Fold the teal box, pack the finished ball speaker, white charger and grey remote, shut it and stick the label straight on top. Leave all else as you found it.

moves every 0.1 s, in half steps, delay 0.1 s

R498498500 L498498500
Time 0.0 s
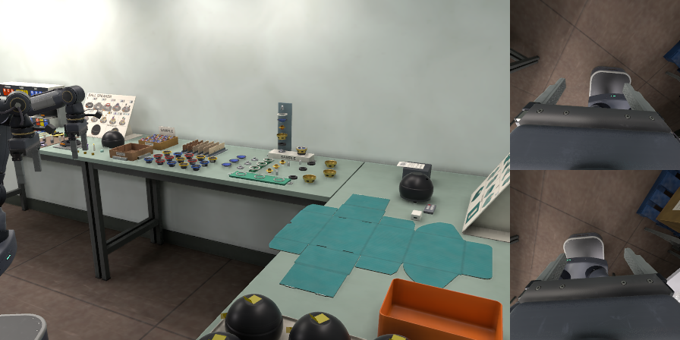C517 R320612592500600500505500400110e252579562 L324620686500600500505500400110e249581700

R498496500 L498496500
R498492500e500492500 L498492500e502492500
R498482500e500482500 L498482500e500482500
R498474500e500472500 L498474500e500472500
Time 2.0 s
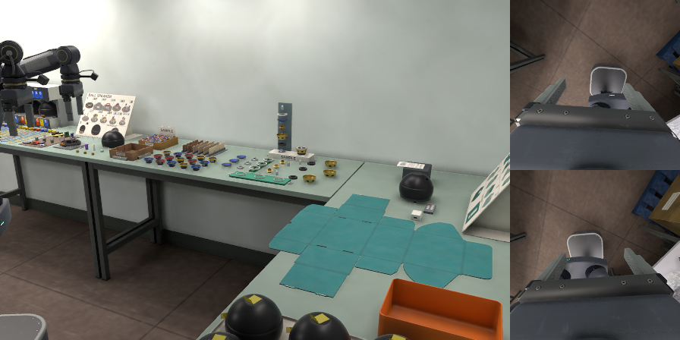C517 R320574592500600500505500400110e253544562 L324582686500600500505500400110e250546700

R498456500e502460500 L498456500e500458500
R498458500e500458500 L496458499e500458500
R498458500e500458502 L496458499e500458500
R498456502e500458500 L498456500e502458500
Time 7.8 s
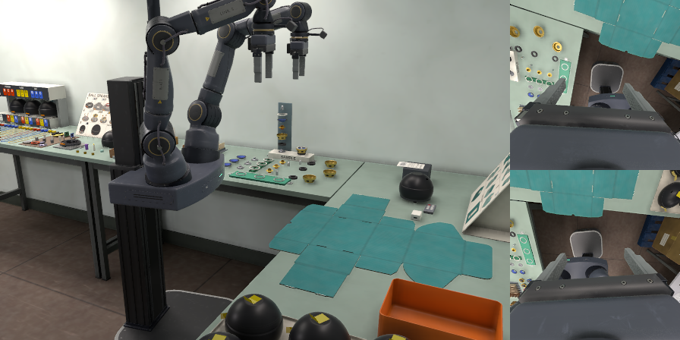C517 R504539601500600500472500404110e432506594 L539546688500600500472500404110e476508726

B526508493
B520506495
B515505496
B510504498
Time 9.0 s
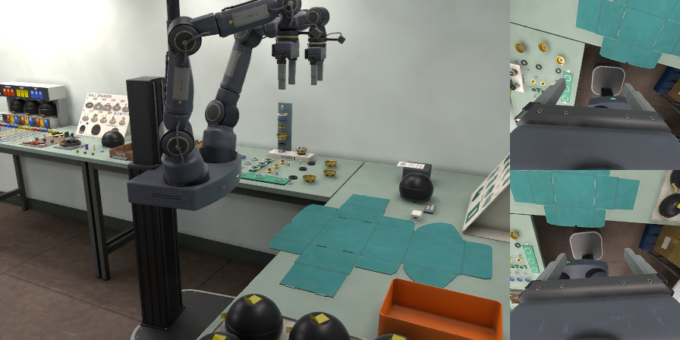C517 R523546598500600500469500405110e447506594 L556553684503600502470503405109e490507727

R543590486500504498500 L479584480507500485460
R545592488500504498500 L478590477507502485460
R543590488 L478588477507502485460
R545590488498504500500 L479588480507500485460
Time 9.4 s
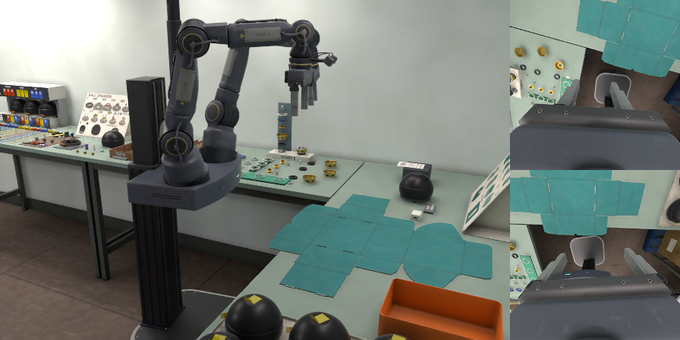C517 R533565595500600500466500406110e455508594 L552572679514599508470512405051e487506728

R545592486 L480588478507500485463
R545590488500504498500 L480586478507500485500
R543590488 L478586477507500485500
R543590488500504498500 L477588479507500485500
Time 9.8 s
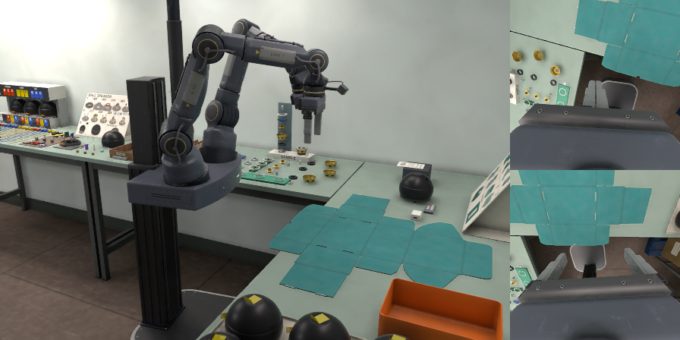C517 R543585593499600500464500407110e466512593 L548591674524596513472520406000e489506724

R545592488 L477588479507500485500
R545592486500504500500 L480588478507500485500
R545590486 L480588478507502485500
R545590488498504498500 L479588480507500485500
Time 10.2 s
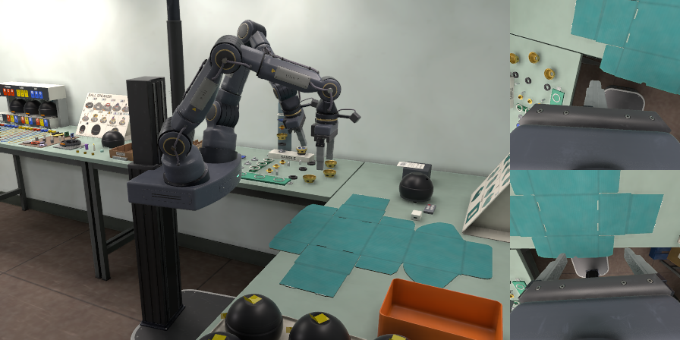C517 R553605590499600500461500408110e480520593 L544610670535592519474529408000e495508713

R545590488 L477586479507500485500
R545590488500504498500 L478588477507500485500
R543588488 L480584478507500485500
R543590488500502500500 L477586479507500485500
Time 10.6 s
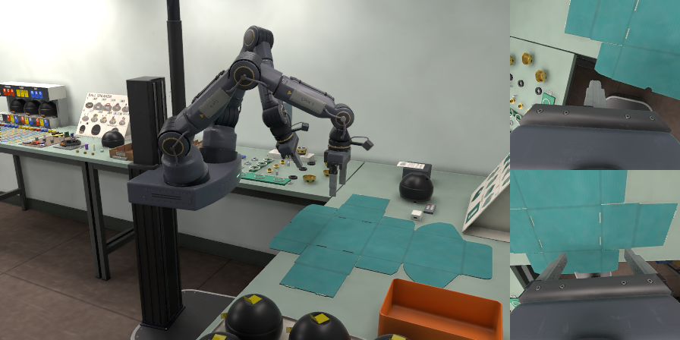C517 R564625587500600500459500409110e493532592 L540630665545586524477537410000e501514691

R545590488498504500500 L477584479507500485500
R543586490498504498500 L481580480507500485500e498572392
R538578491 L483574482505500487500
R530560493500502498500 L486556487504500491500
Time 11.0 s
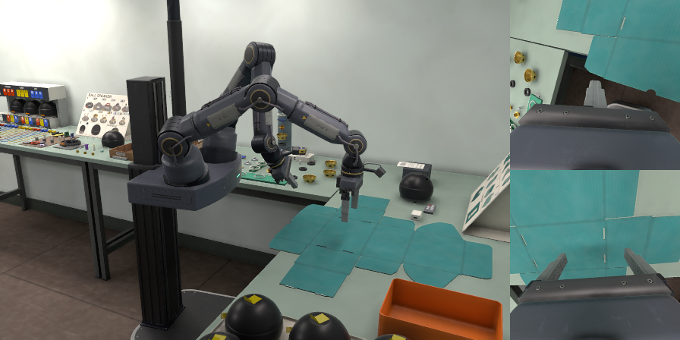C517 R572643585499600500457500410110e504549592 L536646660553580529481544412000e501527666

R519536496 L491532492501500494500
R510518500 L493516497
L496506499500500498500
R500500502
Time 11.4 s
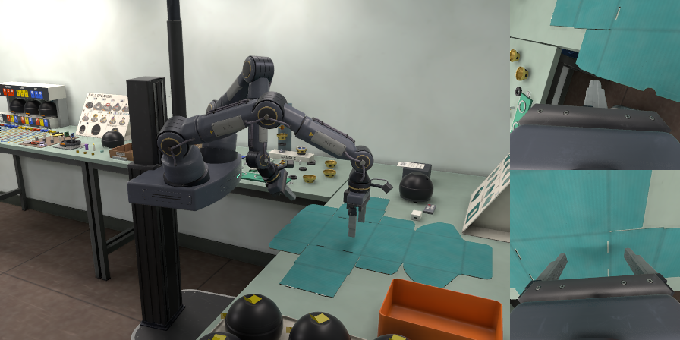C517 R578655583500600500456500410110e509560592 L534657658558576531484547413000e500536655

hold
hold
hold
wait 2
R498496502 L497498504
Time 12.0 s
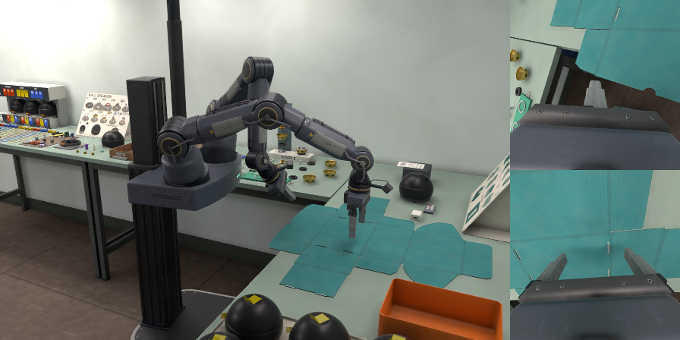C517 R579655583500600500456500410110e509560592 L534658657558575531484548413000e500537655

hold
R497496504
hold
hold
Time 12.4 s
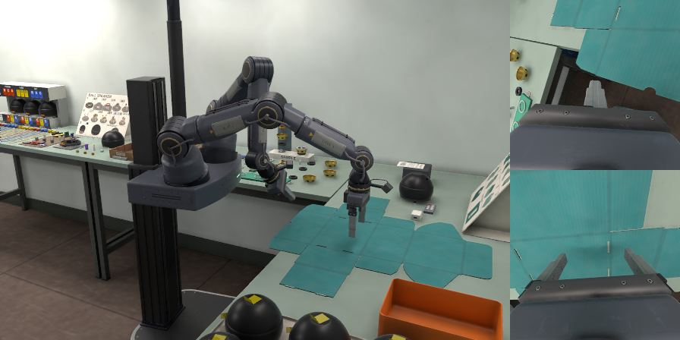C517 R578655584500600500456500410110e509560592 L533657658558575531484548413000e500536655

R498512502 L500518502
R498530502 L498540502
R498548502 L498564502
R498554502500502500500 L498578502498502502500
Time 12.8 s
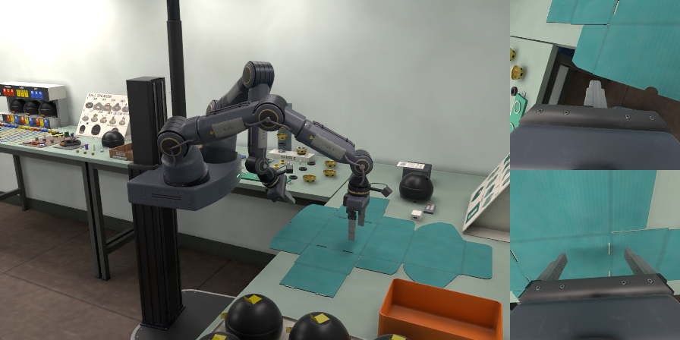C517 R578659584500600500456500410110e510562592 L533663658558575531484548413000e500540652

R495546503 L502574500
R497534504 L507560497
R497524504 L513544494
R498522502 L518532491
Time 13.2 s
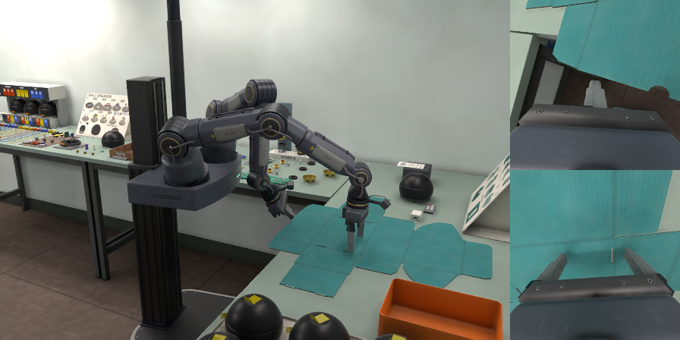C517 R578669584500600500455500411110e511568592 L535678657558576530483547413000e502555644

R500518500 L520508490
R498516502 L520482492
L516454493
L511440496
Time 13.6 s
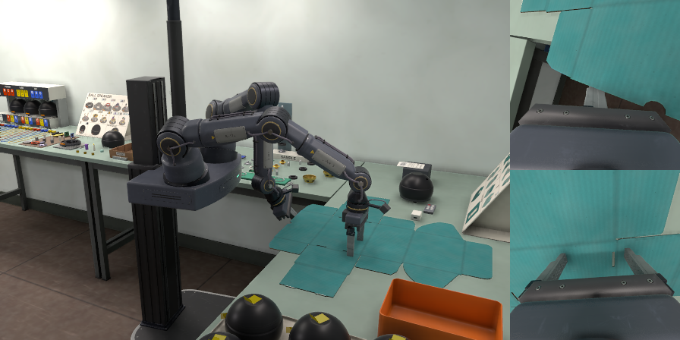C517 R578672584500600500455500411110e512571593 L539678655558576530483547413000e504557645

L516432491
L521434488
L530434483
L534438480498500502500
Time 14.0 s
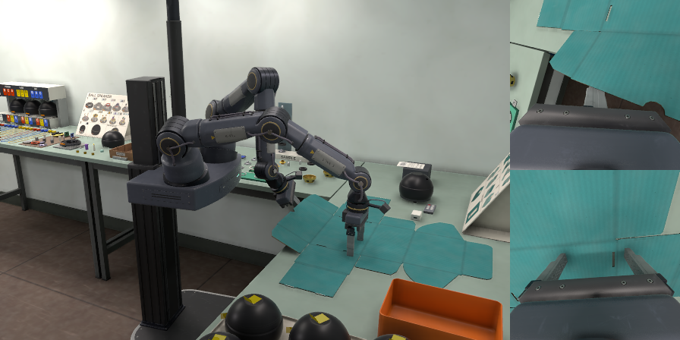C517 R578672584500600500455500411110e512572593 L542665654558576530483547413000e504545651

L541442477493504503500
L543448478487506506500
L547452476486508510500
L549460477487508514500
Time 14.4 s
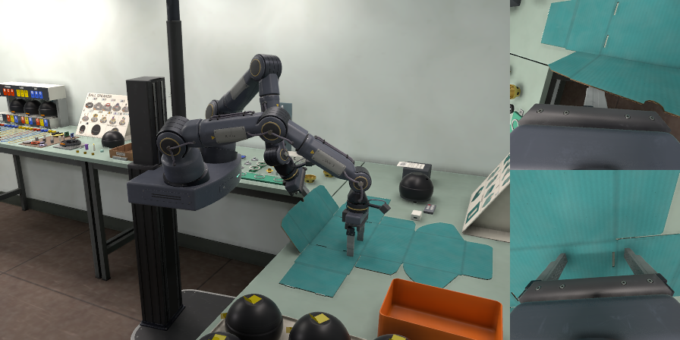C517 R578672584500600500455500411110e512571593 L550654649556580523479540411000e507535661

L550466475488508520500
L552472475489508526500
L554480474492508529500
L558486472492508529500
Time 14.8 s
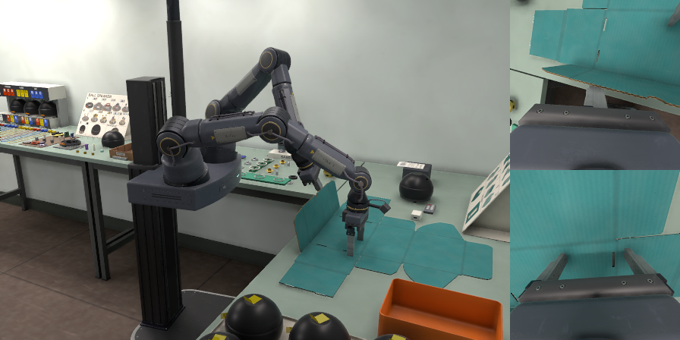C517 R578672584500600500455500411110e512571593 L561647644543589514468529410000e516531676

L556496472490508531500
L554504472490506531500
L552514471492504531500
L550524473492504531500
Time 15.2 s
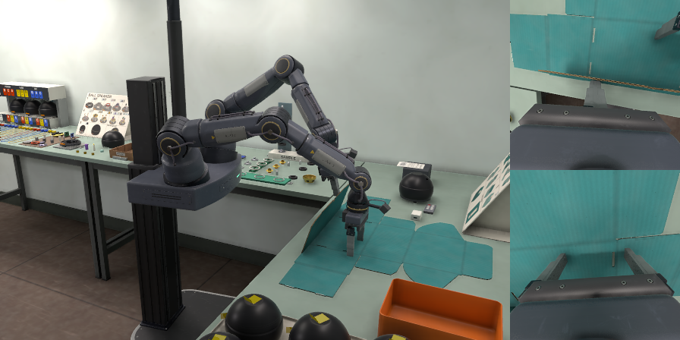C517 R578672584500600500455500411110e512571592 L573647638522597506459515410000e529539687

L547532476490502529500
L543538478491502525500
L534538482495502517500
L523534488
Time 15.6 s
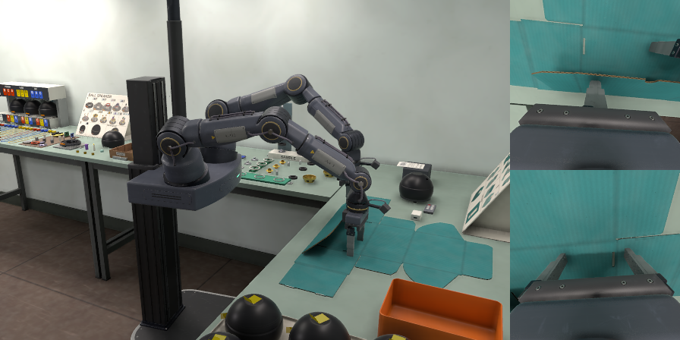C517 R578672584500600500455500411110e512571592 L583654633501600500455501411000e539558688

L516526491498500500500
R497510504 L511520494
hold
hold
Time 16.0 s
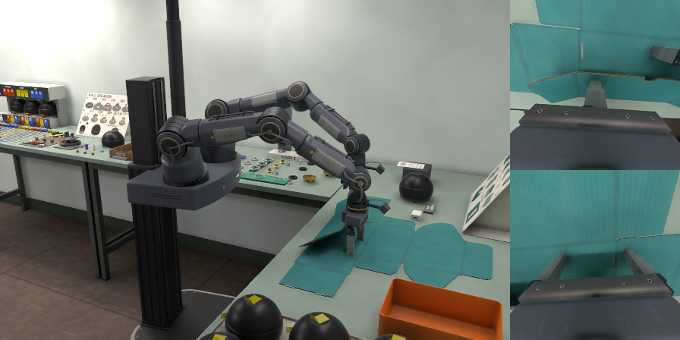C517 R578672584501600500455500411110e512572593 L585657632498600500455499411000e540564686

hold
hold
hold
L502506498
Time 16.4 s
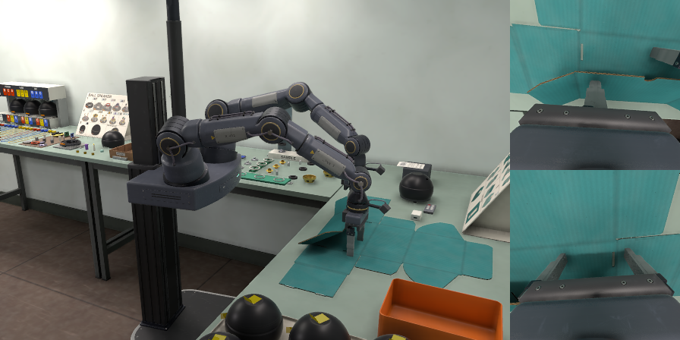C517 R578672584500600500455500411110e512572593 L585657632499600500455499411000e541565686

R498508502 L502504498
R500496502 L493492503501498496500
R502478500 L484478507501498494500e497470516
R505444497500500500500 L469464514503500484500
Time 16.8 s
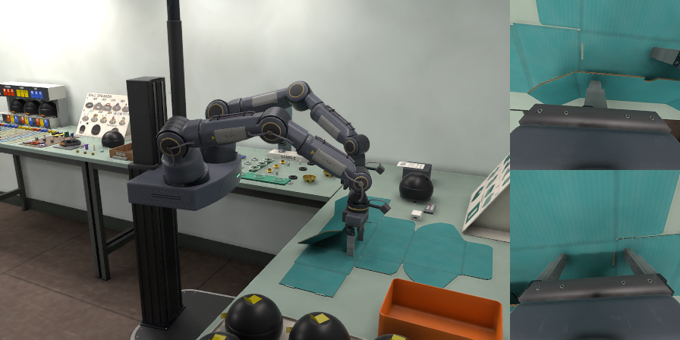C517 R579671584500600500455500411110e512572593 L584656632500600500456500410000e540564687

R505414493500504500460 L455454524505498473500
R500406488500516500460 L448450527507490475500
R495414483500528500460 L455452524505478483500
R491426482500534500500 L466454520503468493500
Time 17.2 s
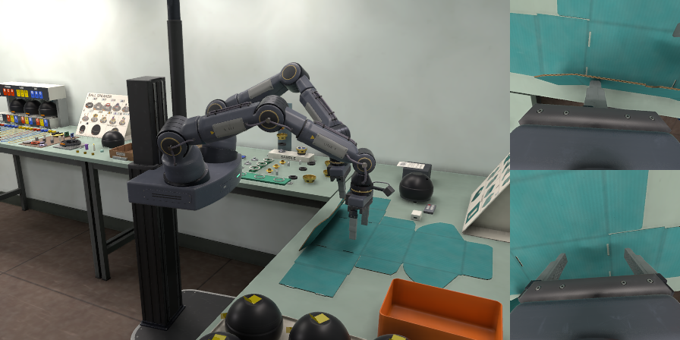C517 R580654582500600500448500415110e510563592 L576647637515599505461510408000e534547690

R487434481500536500460 L470454517502464498500
R483438484500538500471 L470454517500462500500
R478448490500536500500 L470454517500462500540
R471460492500536500500 L480464521500462502540
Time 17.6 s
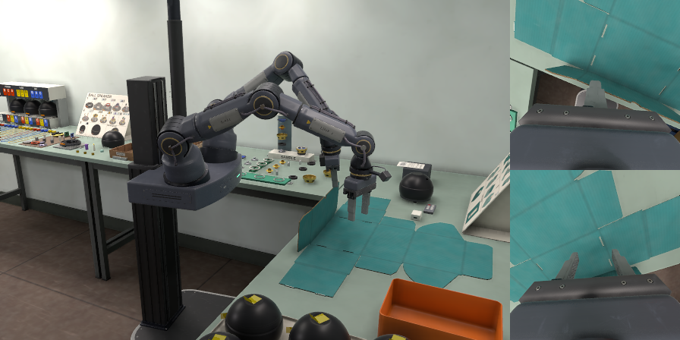C517 R577641578500600500427500432060e506553592 L569638640515598510487512402000e528536690

R464472497500536500500 L488476520498462502540
R459482502500536502500 L497490524496462501540
R454490507500536502500 L503498527493464503540
R450496507500536500500 L507502528493464503529
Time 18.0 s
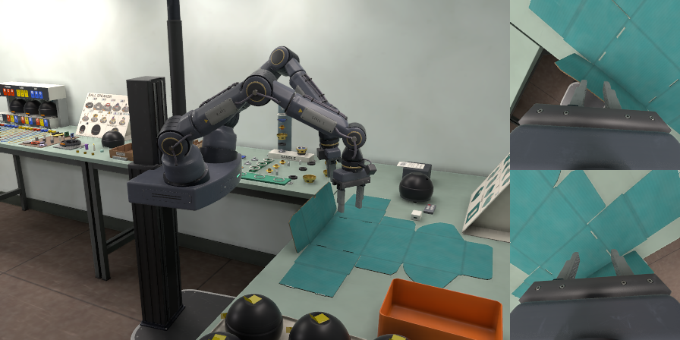C517 R570636577500600500413500451060e501543592 L567633644512599511512510401030e525532692

R448498508500536500500 L505500527493462503500
R448498508500536500500 L505500527494462501500
R449498509500536500500 L507500528494464501500e506502520
R449496509500536500500 L505502525495464503500
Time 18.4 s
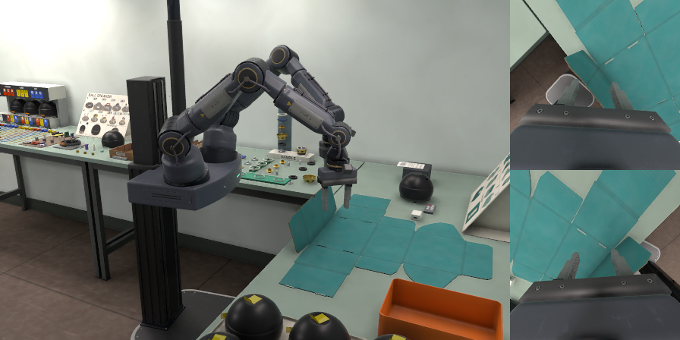C517 R560635578500600500403500477060e495534594 L569634650507599509539506408059e525531696

R449496509500536500500 L505502525495464503500
R449496509500536500500 L505500525494464501500
R448498508500538500500 L507500528494462501500
R449498509500536500500 L507500526493462503500
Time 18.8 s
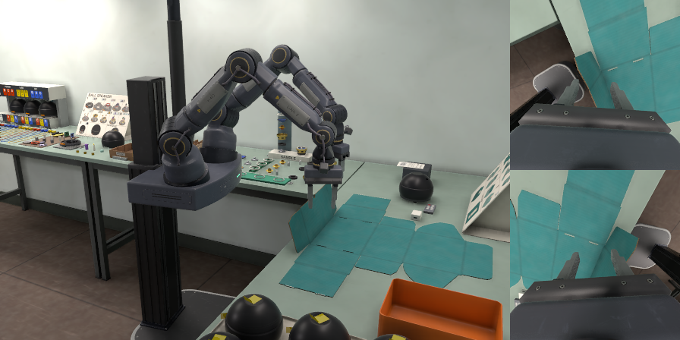C517 R549635580500600500400500504060e489527596 L570634655503600506562503422059e525530699

R449498509500534502500 L507500526493464503500
R449496509500536502500 L507500526494464501500
R451496509500534500500 L506500523494466501500
R462498505500526500500 L503500519496474501500
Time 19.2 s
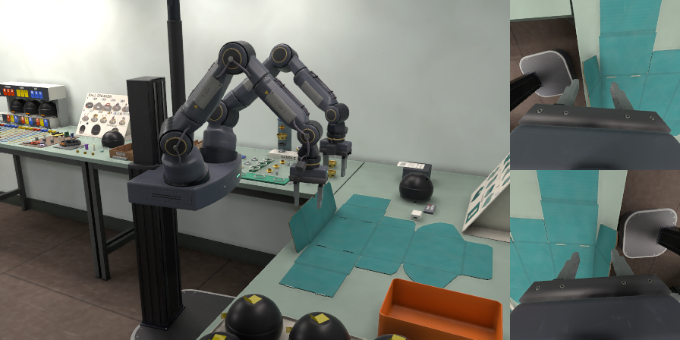C517 R537634582500600500406500534060e484522599 L572634661501600502583500445059e525529703

R475498503500518500500 L501500515498482502500
R485500501 L501500506498490500500
R493500503500504500500 L500498502500496500500
R496498501 L498498502500498500500
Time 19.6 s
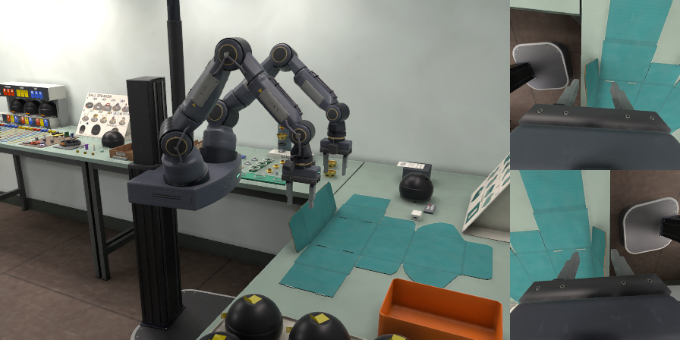C517 R533634582500600500410500544060e481519600 L573635664500600500589500455059e525529705

hold
R498498500
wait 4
R498500500 L498498500
hold
hold
L498500500
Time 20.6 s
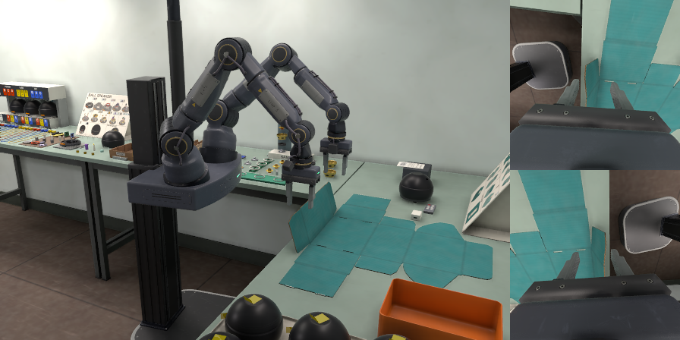C517 R532634582500600500411500545060e481519600 L573635664500600500590500456059e525529705

hold
R493504503 L493502503
R480514508 L480514508
R471528513500500500460 L471528511500500498460
R473544511500500500460 L474544509502502498460
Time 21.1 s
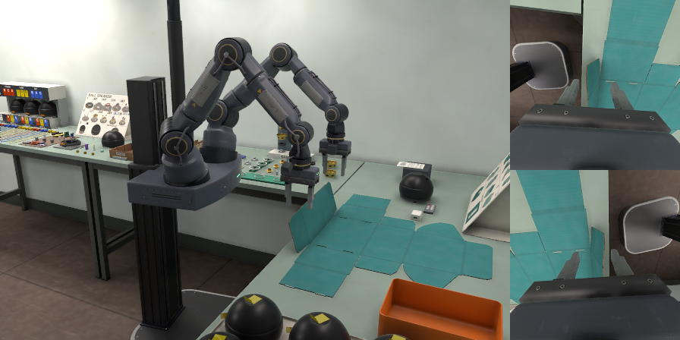C517 R531636583500600500411500545060e481519601 L571636664500600500590500456059e525529705

R480554506500500500460 L480552506502502500460
R489552504 L491550502e522526494
R500536500500500500460 L500538502
R509514496500500500465 L509516496498500500460
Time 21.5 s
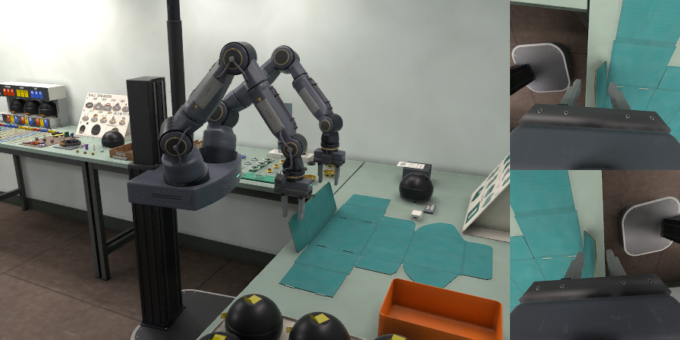C517 R527647584500600500411500545035e486523600 L568646666500600501589500455045e527532703

R516500491 L516498491498500500469
R520494490 L520492490
R513498494 L522492490
R509502496 L518496491502500500500
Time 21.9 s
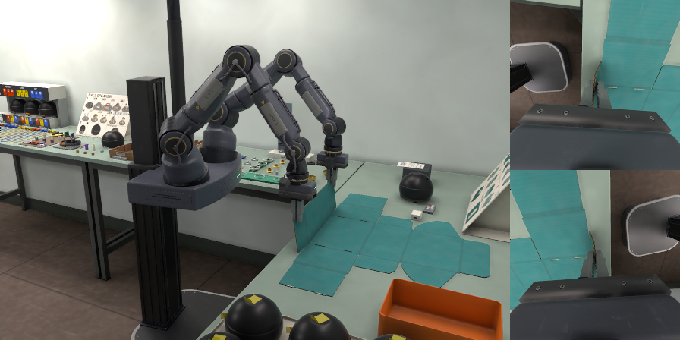C517 R532647582502600498411503546002e488524600 L571648664500600500589500455004e529534702

R511500494502494502500 L516494491502502500500
R509500496500490500500 L511496494502508500500
R509500496500484500500 L507496495500516500500
R511500496500474500500 L507498493500526500500
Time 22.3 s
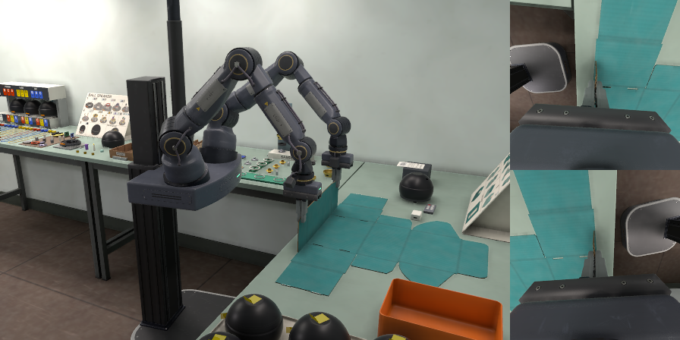C517 R534647581500600500409500543002e489526598 L575647662500600500588500453002e531537701

R513500496498466500500 L510498490500532500500
R515500497498464500500 L510498490500536500500
R515500497498462500500 L510498488500538498500
R516500499498462500500 L509498487498538498500
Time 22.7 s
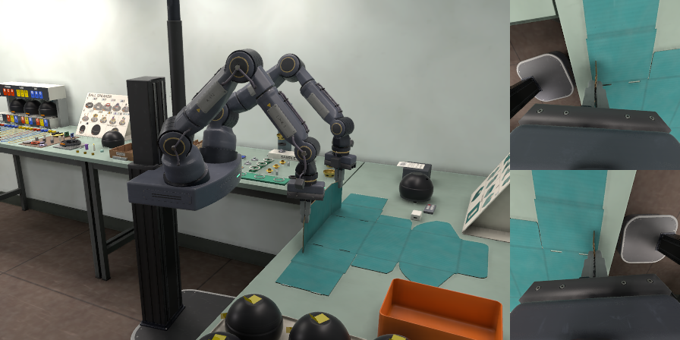C517 R537647580499600500402499521002e490528595 L577647661499600501576501435002e532539701

R516500499498462500500 L509498485498538498500
R516500501498462500500 L507498485500538498500
R516500501498462500500e503512482 L507498485500538500500
R516500503498462500500e505512485 L505498485500538500500
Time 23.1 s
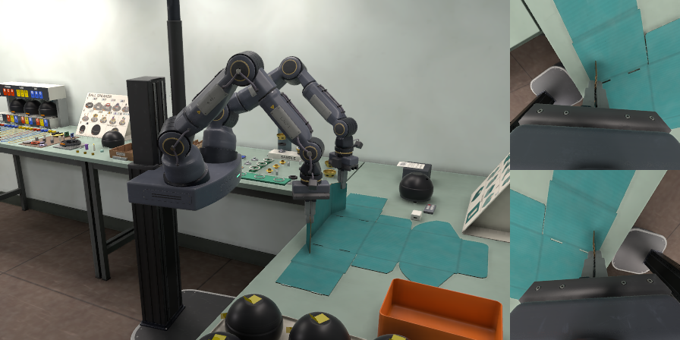C517 R540647580500600500400500493002e490529593 L580647658500600500554501416002e534542702

R515500505498462500500 L505498483500538498500
R515500505498462500500 L503498482498538498500
R515500507498462500500 L503498484498538498500
R515500507498464500500 L501498484500536498500
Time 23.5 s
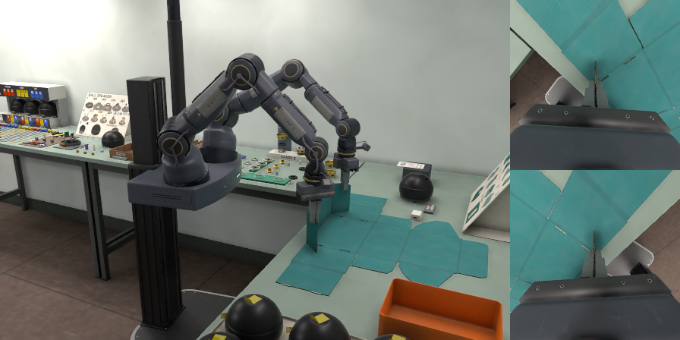C517 R544647580500600500406500466002e491531590 L581647655499600500529501404002e536545701

R515500509500462500500 L501498484500536498500
R514500511500462500500 L499498482498538498500e508516500
R512500510498462500500 L499498484498538498500
R512500512498464500500 L497498483498536498500
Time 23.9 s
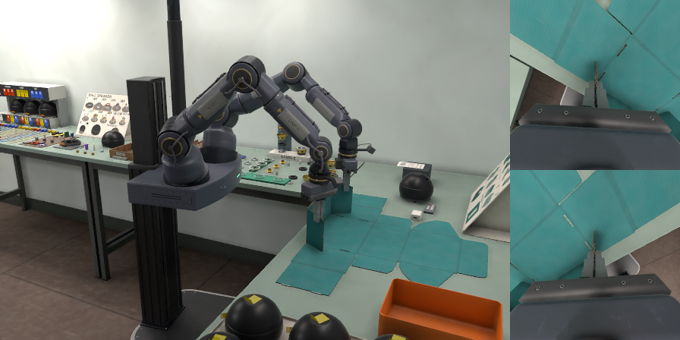C517 R547647582500600501419500441002e491533588 L582647651499600501501501400002e537547700

R510500512500462500500 L495498483498538498500
R510500512500464502500 L495498483500538498500
R510500514498464502500 L493498484498536498500
R507500516498462500500 L493498484498536498500
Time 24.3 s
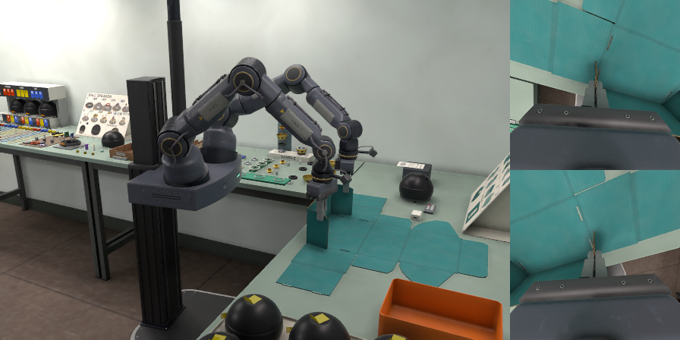C517 R550647584500600500436501423002e492534587 L581647648499600501477501403002e538549699

R507500516500462500500 L493496484498536498500
R505500515500462502500 L491496484498536498500
R503500517500462502500 L490498486498538498500
R503500519498462502500 L489498486498538498500
